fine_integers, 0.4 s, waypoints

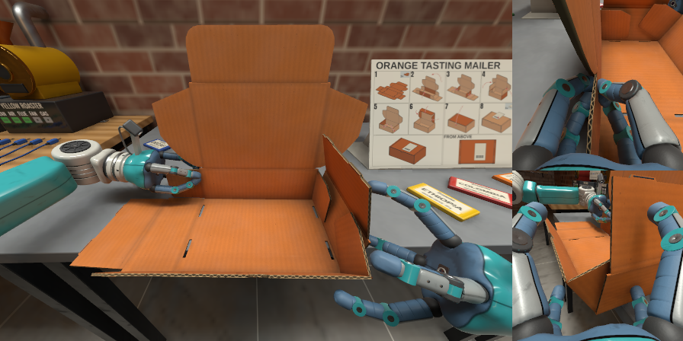R 288 -123 865, 43 90 7, 71 -29 -64, 121, tips 0 -67 123, 66 0 123, 0 68 123, -67 0 123. L 457 126 842, 1 -99 -16, -70 -13 70, 0, tips 0 5 122, 8 0 123, 0 -8 121, -6 0 123. Base. Head 0 33. Camera 165 0 1044, 84 0 -54, 0 -100 0
28762,-12330,86454,-15621,-3393,-10433,12100,0,-6675,12297,6643,0,12324,0,6765,12293,-6655,0,12298,45706,12565,84173,16426,-6621,5809,14,0,516,12245,846,0,12310,0,-838,12136,-612,0,12253,0,0,0,11,5743

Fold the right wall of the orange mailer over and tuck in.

29167,-12529,86553,-15212,-2797,-9999,9565,0,-5477,12297,5350,0,12328,0,5370,12293,-5348,0,12304,45683,12469,84060,16389,-6615,5792,0,-100,-2284,9845,-2881,200,8803,-100,1665,10235,2989,300,8353,-21,-3,0,-15,5742
